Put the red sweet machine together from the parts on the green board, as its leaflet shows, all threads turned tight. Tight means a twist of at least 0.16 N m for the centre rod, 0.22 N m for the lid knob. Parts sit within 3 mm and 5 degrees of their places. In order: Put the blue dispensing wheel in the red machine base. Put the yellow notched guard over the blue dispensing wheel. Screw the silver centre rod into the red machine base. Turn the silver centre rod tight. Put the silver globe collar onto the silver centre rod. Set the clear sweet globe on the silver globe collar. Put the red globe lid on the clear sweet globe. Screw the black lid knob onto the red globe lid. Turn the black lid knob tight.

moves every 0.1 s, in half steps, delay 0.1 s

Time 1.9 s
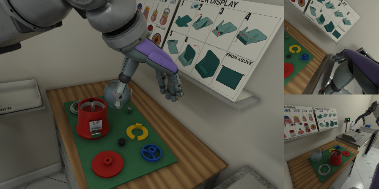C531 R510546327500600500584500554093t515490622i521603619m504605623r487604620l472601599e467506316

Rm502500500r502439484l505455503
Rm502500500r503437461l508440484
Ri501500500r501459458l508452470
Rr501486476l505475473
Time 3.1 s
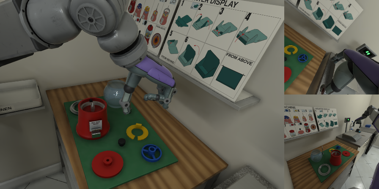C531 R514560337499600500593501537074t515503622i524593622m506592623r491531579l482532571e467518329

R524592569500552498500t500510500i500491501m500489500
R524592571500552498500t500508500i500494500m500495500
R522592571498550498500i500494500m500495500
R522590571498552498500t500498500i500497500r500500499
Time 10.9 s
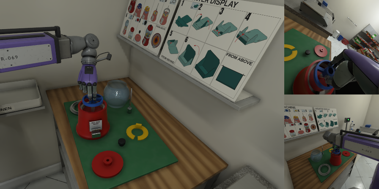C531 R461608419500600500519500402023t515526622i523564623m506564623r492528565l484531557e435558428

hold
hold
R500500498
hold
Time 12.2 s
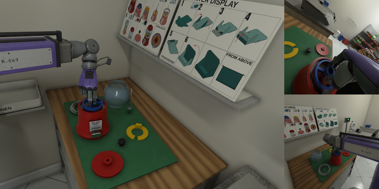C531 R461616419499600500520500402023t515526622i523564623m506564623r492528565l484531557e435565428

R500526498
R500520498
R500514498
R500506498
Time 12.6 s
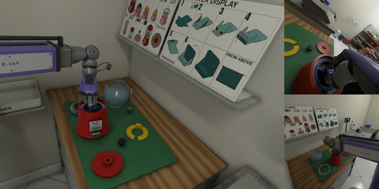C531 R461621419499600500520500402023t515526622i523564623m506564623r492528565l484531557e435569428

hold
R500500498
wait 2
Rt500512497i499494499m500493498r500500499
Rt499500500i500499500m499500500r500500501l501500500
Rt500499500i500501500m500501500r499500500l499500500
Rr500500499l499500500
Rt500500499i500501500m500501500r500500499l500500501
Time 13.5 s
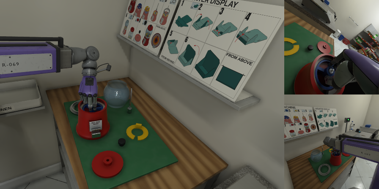C531 R461621419499600500520500402026t514524622i524565623m506566623r492528566l483531556e435569428

Rt500499500i500501500m500501500l501500500
Rt500496500i500505500m500506500r500500501l501500501
Rt500493500i500509500m501512500r499501506l500499505
Rt500495500m501512499l499500509
R500500498t500499500m501510499l499500506
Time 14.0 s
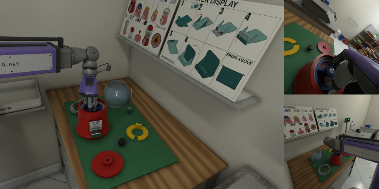C531 R461622419499600500520500402038t514519622i524572623m506573623r492529569l483530559e435569428

Rm500503500r500501503l499503506
Rm500498500r500501503l500502506
R500494498m500496501r500501503
R500486498m500496500r500501503l500501504
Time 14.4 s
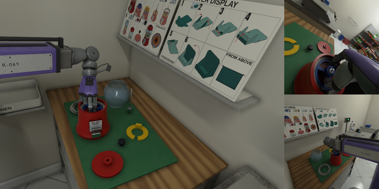C531 R461622419499600500520500402042t515519622i524575623m507578623r492530574l482532567e435569428

R500472498r500501503
R500460498
R500456498
R500456498
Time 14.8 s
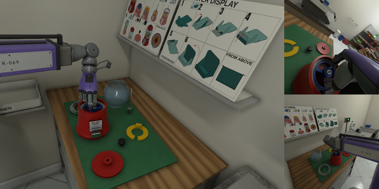C531 R461615419499600500520500402040t515519622i524575623m507575623r492531578l481533570e435563428

R500466498l501500501
hold
hold
hold
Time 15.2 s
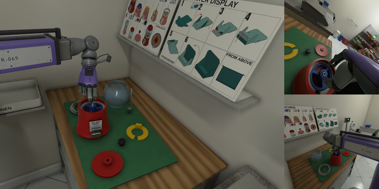C531 R461610419499600500520500402040t515519622i524575623m507575623r492531578l482533570e435559428

R516498499t500504500i500495500m500497500
R534496500t500505500i500494500m500495500
R552496503500502500500t500505500
R562496502500504500500i500497500m500499500
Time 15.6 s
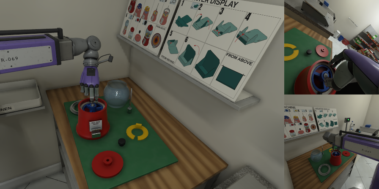C531 R466610420499600500520500402033t515523622i524570623m507571623r492531578l482533570e441559429

R564500502500506498500t501510498i499495499m500496499r500499497l501499498
R562506504500508498500t500502500i500500499m500499500r499500500l500500501
R560514504500508498500i500501500l500500501
R561520506502508498500r500500501
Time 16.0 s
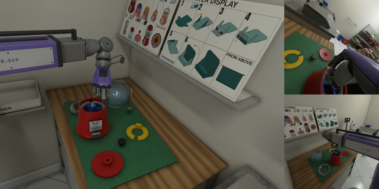C531 R479611421499600499515500401024t515529622i523567622m507569622r491531578l482532570e454560432

R557526506502508498500
R555530507500510500500
R553534507500510500500
R553538507500510498500
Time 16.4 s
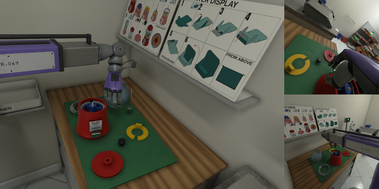C531 R490617423499600500508500400027t515526622i524569623m507569623r492531579l482532571e467566435

R549544507500508498500
R549548507500508498500
R549546507500510500500
R549542507502510500500
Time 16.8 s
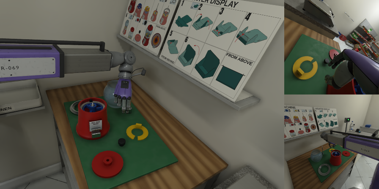C531 R501626424499600499502499400027t515526622i524569623m507569623r492531579l482532571e478574438

R547534509502510498500
R545528509500512498500
R545524509500512498500
R541522509500512500500
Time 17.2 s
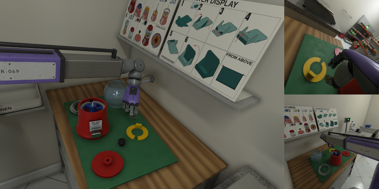C531 R511633427500600499494499400027t515526622i524569623m507569623r492531579l482532571e490580441

R531524508502510500500
R520524505
R510516501500502498500
hold
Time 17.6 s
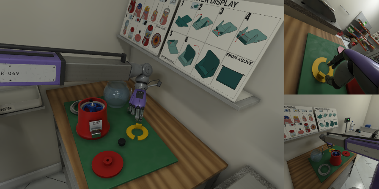C531 R516639428500600500488500401027t515526622i524569623m507569623r492531579l482532571e496584443

hold
hold
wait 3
R498496498
hold
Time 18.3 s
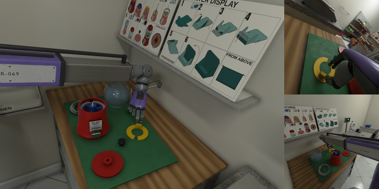C531 R517639429500600499488500401027t515526622i524569623m507569623r492531579l482532571e496584443

hold
hold
R498524500
R498546500502500502500
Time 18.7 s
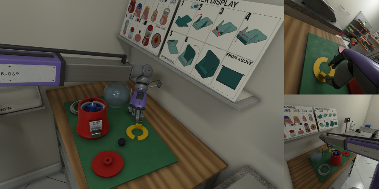C531 R517640429500600500488500401027t515526622i524569623m507569623r492531579l482532571e495586443

R498552500
R498544498
R500524498
hold
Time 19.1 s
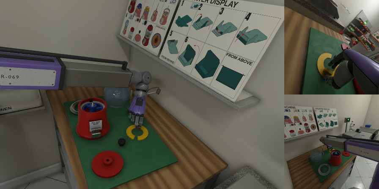C531 R516649429499600500488500401027t515526622i524569623m507569623r492531579l482532571e496594443

hold
R498498498
hold
Rt500505500i500496500m500497500
Rt500506500i500495500m500496500
Rt500506500i500494500m500496500
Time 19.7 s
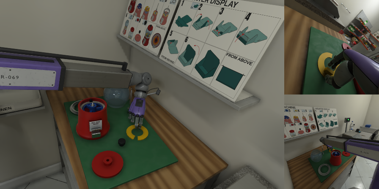C531 R516650429500600500488500401021t515530622i524566623m507567623r492531579l482532571e496594443

Rt500505500i500494499m500496500
Rt500505500i500495499m500496500
Ri500496499m500496500
Rt500504500i500499500m500496500
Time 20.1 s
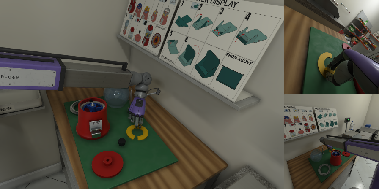C531 R516649429500600500488500401011t515535623i524560622m507562623r492531579l482532571e496594443

Rt500499499i500504500m500496500
Rm500496500
Rt501505498i500501500m500499499
Rt502515495i499495499m499496498r500499497l501500498
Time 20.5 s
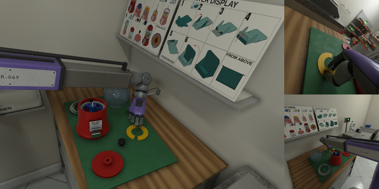C531 R516649429500600500488500401012t515534622i524563622m507559623r492531579l482532571e496594443

Rt503523491i499490498m499493496r500499496l502499496
R498490498t502522491i498490498m499489495r500499496
R498476498t502520491m499488494r500499496l502499496
R498464496498490498500i498490497r500499496l501499496
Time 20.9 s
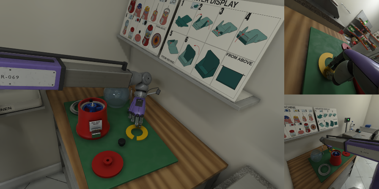C531 R516648429499600500488500401007t515539621i523561623m506560623r492530575l483531566e496592443

R496458496498476498500r500499496l501499496
R494458494500464500500r500499496l501499496
R494464492500458500500t501519492r500499496l501500496
R494472492500454500500r500499496
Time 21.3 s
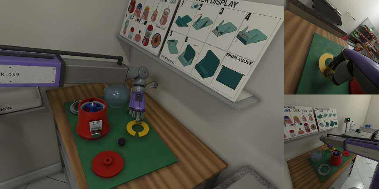C531 R516640428500600500510500401006t515539621i523561622m505560622r492529570l484530561e489585441

R494474492500454500500r500499496
R494476492500454500500r500499496l500501498
R494476492500454500500
R494474492500454498500
